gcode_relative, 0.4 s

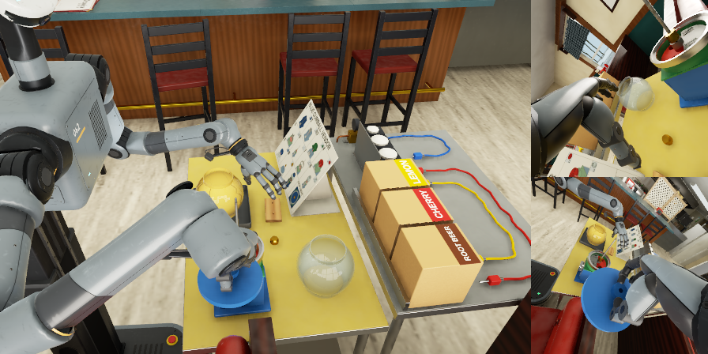R 450 -331 469, -1 0 -100, 26 97 0, 14, tips 17 25 108, 26 66 109, 6 45 64, -14 43 56. L 532 170 242, 35 -8 -94, -59 76 -28, 96, tips 16 23 116, 30 -116 117, 6 -117 119, -19 -117 115. Base. Camera 482 -806 1077, 5 78 -63, 100 -6 1

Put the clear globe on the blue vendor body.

T1 G91 G1 X0.0 Y0.0 Z0.0 A0.0 B0.0 C0.0 S0.2
T2 G91 G1 X64.1 Y-66.5 Z6.3 A-1.6 B3.9 C7.6 S96.0
